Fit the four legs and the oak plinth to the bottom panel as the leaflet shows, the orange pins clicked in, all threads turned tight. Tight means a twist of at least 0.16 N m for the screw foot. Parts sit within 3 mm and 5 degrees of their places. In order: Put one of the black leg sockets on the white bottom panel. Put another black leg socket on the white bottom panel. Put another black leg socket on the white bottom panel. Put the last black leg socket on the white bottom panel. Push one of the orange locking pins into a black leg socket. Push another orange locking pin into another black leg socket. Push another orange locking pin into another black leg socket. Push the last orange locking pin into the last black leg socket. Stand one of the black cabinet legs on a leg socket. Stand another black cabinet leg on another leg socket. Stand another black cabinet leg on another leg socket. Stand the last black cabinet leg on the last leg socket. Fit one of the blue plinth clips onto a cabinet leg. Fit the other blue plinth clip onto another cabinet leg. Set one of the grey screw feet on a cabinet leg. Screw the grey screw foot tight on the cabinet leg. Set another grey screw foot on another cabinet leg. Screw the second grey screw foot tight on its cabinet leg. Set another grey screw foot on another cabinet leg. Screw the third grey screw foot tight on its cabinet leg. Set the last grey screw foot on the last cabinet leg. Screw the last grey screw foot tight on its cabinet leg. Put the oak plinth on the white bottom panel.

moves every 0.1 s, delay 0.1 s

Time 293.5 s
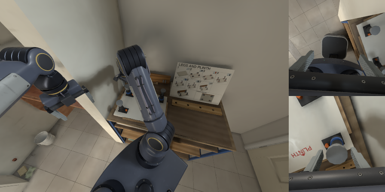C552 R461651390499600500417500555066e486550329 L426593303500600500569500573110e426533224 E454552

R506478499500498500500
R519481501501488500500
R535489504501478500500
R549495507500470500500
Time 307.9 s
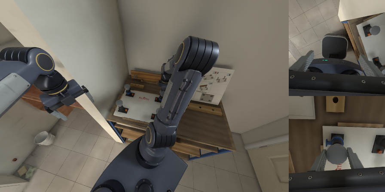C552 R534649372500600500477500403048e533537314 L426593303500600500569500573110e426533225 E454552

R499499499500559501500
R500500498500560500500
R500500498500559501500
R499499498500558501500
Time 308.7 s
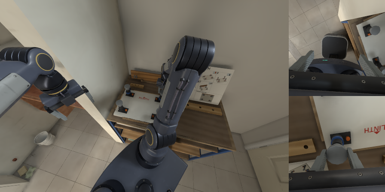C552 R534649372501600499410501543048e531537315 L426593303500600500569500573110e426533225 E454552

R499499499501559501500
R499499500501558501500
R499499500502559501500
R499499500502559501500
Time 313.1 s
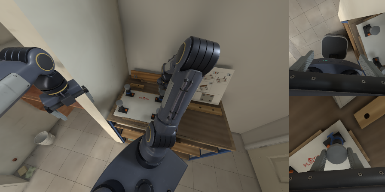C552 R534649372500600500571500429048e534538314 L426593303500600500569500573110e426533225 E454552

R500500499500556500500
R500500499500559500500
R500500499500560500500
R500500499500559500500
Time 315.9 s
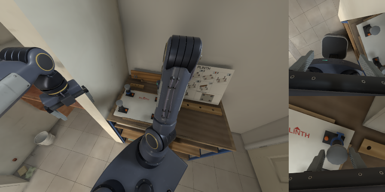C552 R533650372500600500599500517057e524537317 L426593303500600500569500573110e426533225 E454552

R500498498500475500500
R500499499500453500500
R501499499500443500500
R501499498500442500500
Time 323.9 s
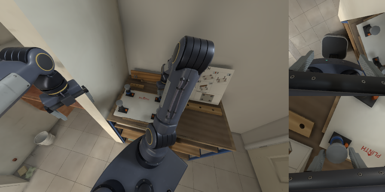C552 R533651372500600500409500460057e532538316 L426593303500600500569500573110e426533225 E454552

R500498499501442500500
R500499499500442500500
R500500499500443500500
R500499498501447500486
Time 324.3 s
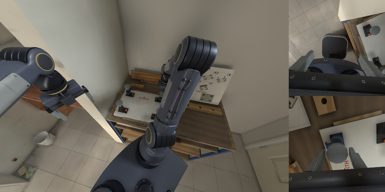C552 R533650372499600500472500404057e533538315 L426593303500600500569500573110e426533225 E454552

R501499498501467500500
hold
hold
R499499499500500499500
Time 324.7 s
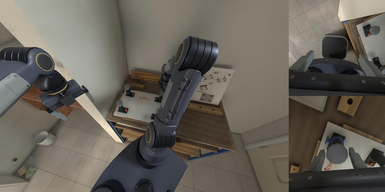C552 R534650372499600500523500403053e533538315 L426593303500600500569500573110e426533225 E454552

hold
hold
R500499498500500501493
R500499498500500501504
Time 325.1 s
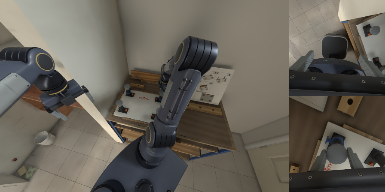C552 R533650372500600500523500403048e533538315 L426593303500600500569500573110e426533225 E454552

hold
hold
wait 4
R500499499500523500500
R500500499500545500500
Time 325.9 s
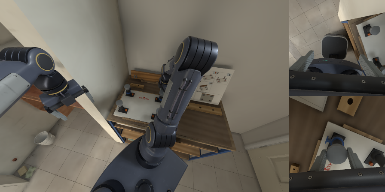C552 R533650372500600500523500403048e533538315 L426593303500600500569500573110e426533225 E454552

R500500499500554500500
R500500499500555500500
R500500499500554500500
R500500498500553501500
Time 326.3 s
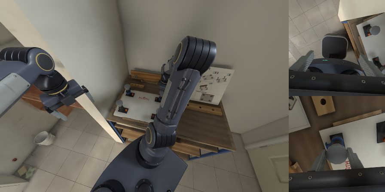C552 R534651372500600500443500418048e532538316 L426593303500600500569500573110e426533225 E454552

R500500498500554501500
R499500498500553501500
R499500499500554501500
R499500499500554501500
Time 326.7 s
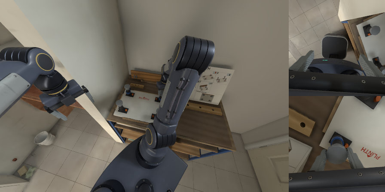C552 R534651372500600500403500475048e531538316 L426593303500600500569500573110e426533225 E454552

R499500499500554501500
R499500499500553501500
R499500499501554501500
R499500499501554501500
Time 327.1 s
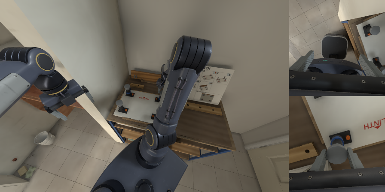C552 R534651372501600499416501554048e530538316 L426593303500600500569500573110e426533225 E454552

R499500499501554501500
R499500500501553501500
R499500500501554501500
R500500500501554501500
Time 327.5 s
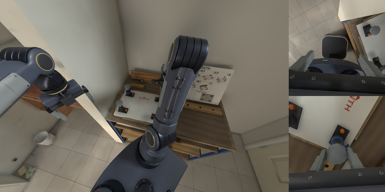C552 R534651372500600499482501598048e528537317 L426593303500600500569500573110e426533225 E454552

R500500500502554500500
R500500500501554500500
R501500500501554500500
R501500500501551500500
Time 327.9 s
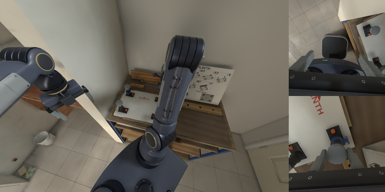C552 R533651372499600499559501581048e525537317 L426593303500600500569500573110e426533225 E454552

R501500500501532499500
R501499499
hold
hold
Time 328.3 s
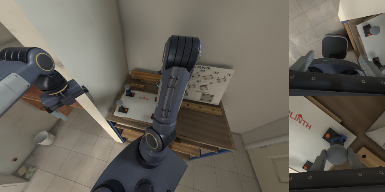C552 R533651372500600500589500545048e524537317 L426593303500600500569500573110e426533225 E454552

R501499499500496500500
R500499499500490500500
R500499498500487500500
R500499498501487500518
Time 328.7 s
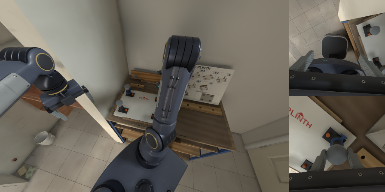C552 R533651372500600500586501552048e524537317 L426593303500600500569500573110e426533224 E454552

R500499499501491500500
R500499499500497500500
hold
hold
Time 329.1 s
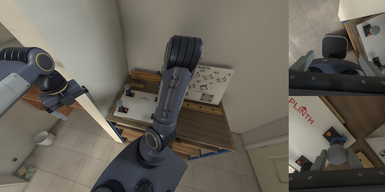C552 R533651372499600500578500562048e525537317 L426593303500600500569500573110e426533224 E454552

R500499498
hold
hold
R500490499
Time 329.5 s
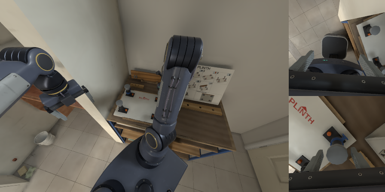C552 R533651372500600500578500562066e525537317 L426593303500600500569500573110e426533224 E454552

R498481500500498500474
R494481504500487499500
R489485509500474499500
R482488515501461498500
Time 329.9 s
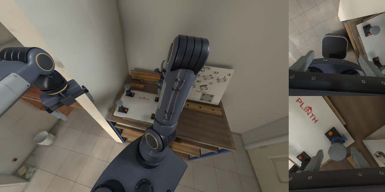C552 R532645374500600500569500572066e527536314 L426593303500600500569500573110e426533225 E454552

R478490518501453498500
R476490519501451498500
R477490519501450498500
R477489519500449498500
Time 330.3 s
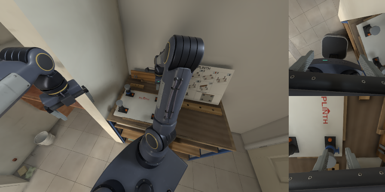C552 R522640382503600502505497600040e525537316 L426593303500600500569500573110e426533225 E454552

R477490519500450498500
R476490519501450499500
R476489520501450499500
R478490519501452498500
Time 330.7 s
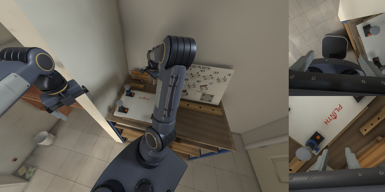C552 R512636391502600505434498575040e522539320 L426593303500600500569500573110e426533224 E454552

R478491518501453498500
R482492513501463499500
R488494508501475499500
R494496504501487499500
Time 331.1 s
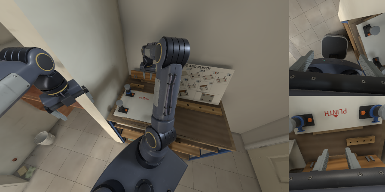C552 R503633399501600507403499523040e519541325 L426593303500600500569500573110e426533224 E454552

R498498500500496500500
hold
hold
R502501507500490500500
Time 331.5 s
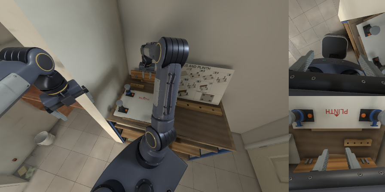C552 R502632400501600507401500516040e519541326 L426593303500600500569500573110e426533224 E454552

R504504517500478499500
R507508527499465499500
R509509534498455499500
R510510538498451498500
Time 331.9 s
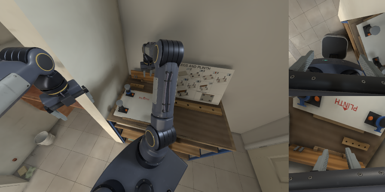C552 R504635409499600505403501476040e518546332 L426593303500600500569500573110e426533224 E454552

R510511538499450498500
R510511538499450498500
R510509536499453499500
R507507528499462499500
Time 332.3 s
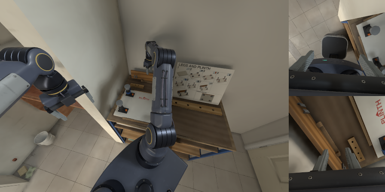C552 R509640428499600501452500412040e519565351 L426593303500600500569500573110e426533224 E454552

R505505519500473499500
R502501509500486499500
R501499502501496500500
R500498499
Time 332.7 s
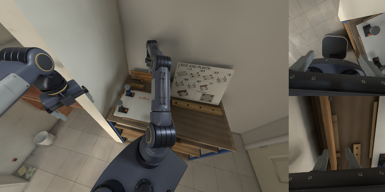C553 R510642433500600500476500403040e518573356 L426593303500600500569500573110e426533224 E454552

hold
hold
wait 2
R499498499
hold
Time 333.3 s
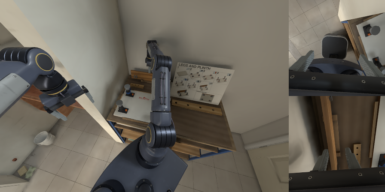C552 R510642434500600500476500403040e518572356 L426593303500600500569500573110e426533224 E454552

hold
hold
R503507504
R505516510499500499500
R504521510
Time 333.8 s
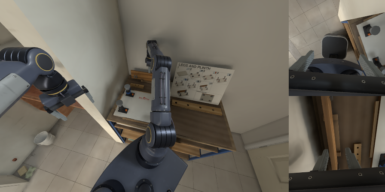C552 R511643435500600501476501403040e518574357 L426593303500600500569500573110e426533224 E454552

R502521506
R501520502
R501519499
R500518498
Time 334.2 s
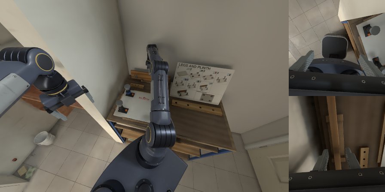C552 R512653438501600499476499403040e517583361 L426593303500600500569500573110e426533224 E454552

R500516498
R500508499
hold
R500499498
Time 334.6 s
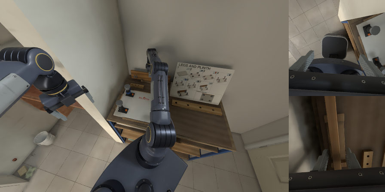C552 R512660438501600499476500403040e517585362 L426593303500600500569500573110e426533224 E454552

R500499498500500500460
hold
hold
hold
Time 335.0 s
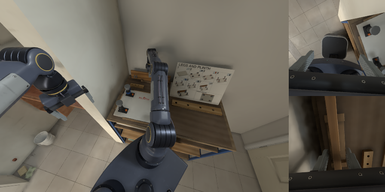C552 R512660438501600499476500403040e517586362 L426593303500600500569500573110e426533224 E454552

hold
hold
hold
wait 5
R501499497
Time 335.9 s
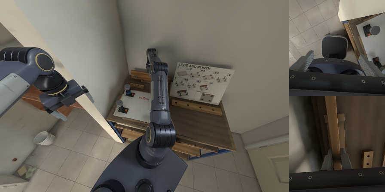C552 R512660438501600499476500403016e517585362 L426593303500600500569500573110e426533224 E454552

hold
hold
hold
R500490498
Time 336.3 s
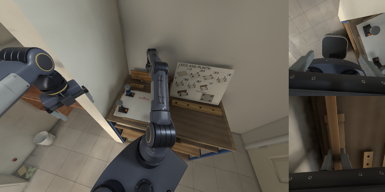C552 R512660438501600500476500403016e518585361 L426593303500600500569500573110e426533224 E454552

R500480497
R499473496
R498472490
R495479478
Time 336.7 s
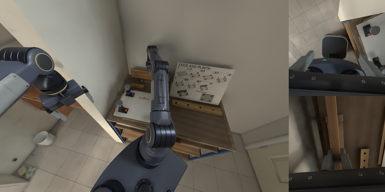C553 R512652437501600499476499403016e518582360 L426593302500600500569500573110e426533224 E454552

R491486465
R490492456
R489492451
R489492451
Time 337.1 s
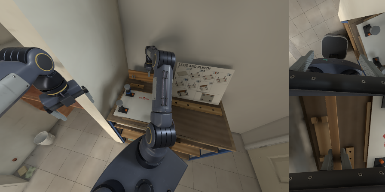C553 R508648422501600500476500403016e520564351 L426593303500600500569500573110e426533224 E454552

R488493453
R490495461
R493496470
R494497475
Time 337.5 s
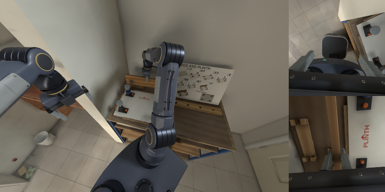C552 R504646404501600500476500403016e522551338 L426593303500600500569500573110e426533224 E454552

R495497479
R496498480
R496498482
R497498489
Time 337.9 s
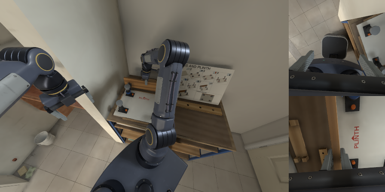C552 R502646395501600499476500403016e523546333 L426593303500600500569500573110e426533224 E454552

hold
hold
hold
hold
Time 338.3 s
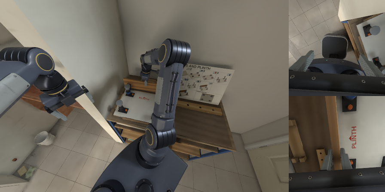C552 R501646394501600499476499403016e523545331 L426593303500600500569500573110e426533224 E454552

R499498495
R499499492
R499500492
R499501494
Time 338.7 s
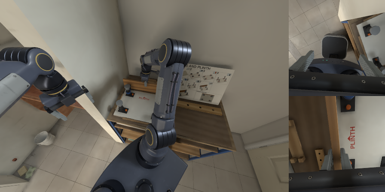C552 R501647392500600499476500403016e523545331 L426593303500600500569500573110e426533224 E454552

R499502497
R500503498
R500504498
R500504498
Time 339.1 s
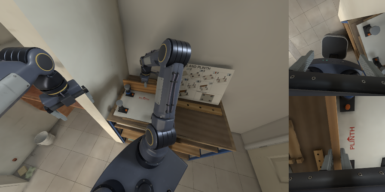C552 R501649391501600500476500403016e523545331 L426593303500600500569500573110e426533224 E454552

R500504498
R500504498
R501505499
R501505500
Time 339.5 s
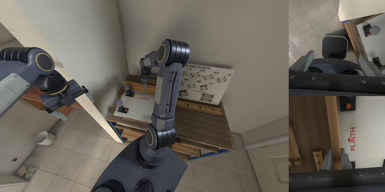C552 R501652391501600500476500403016e523546332 L426593303500600500569500573110e426533224 E454552

R501505501
R500506500
R500506499
R500506498
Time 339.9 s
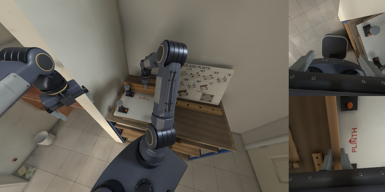C552 R501655392500600499476499403016e522547334 L426593303500600500569500573110e426533224 E454552

hold
R500499499
hold
hold
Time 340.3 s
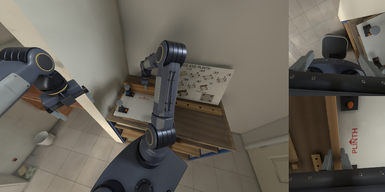C552 R501657392501600499476499403016e522548335 L426593303500600500569500573110e426533224 E454552

R500501499500500500518
hold
hold
hold
hold
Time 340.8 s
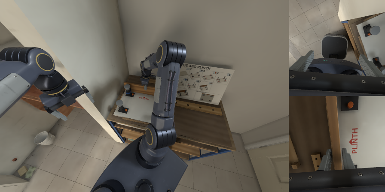C552 R501657392500600499476499403031e522548336 L426593303500600500569500573110e426533224 E454552

hold
hold
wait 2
R500488498
R500476498501501500540
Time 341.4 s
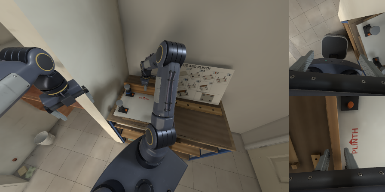C552 R501657392500600499476499403034e522548336 L426593303500600500569500573110e426533224 E454552

R500471497501507500540
R499471496501517500540
R498471494502533501540
R497470492503547502540
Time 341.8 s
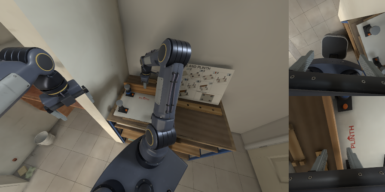C552 R501646391500600500464501407053e523544330 L426593303500600500569500573110e426533224 E454552

R498469490503553502540
R498469490503555502528
R498470490503555502500
R498471490502552502500
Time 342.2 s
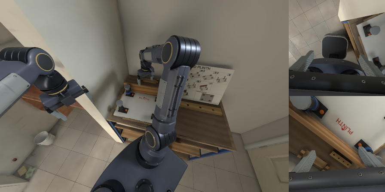C552 R500633388500600505410502457110e525538320 L426593303500600500569500573110e426533224 E454552

R499476492502542501500
R499483494502530501500
R499491496501516501500
R500497498
